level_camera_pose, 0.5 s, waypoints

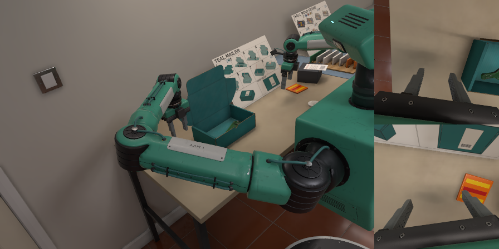R 410 670 1342, -8 99 8, 55 -2 84, 100. L -134 612 936, 1 100 0, 78 0 63, 50. Base. Camera 1543, -9 53 84, 99 17 0
R603668585492599508555498584100 L466653484501600500578500563050 B500500500

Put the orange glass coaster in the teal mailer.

R624670603493599513586500551110
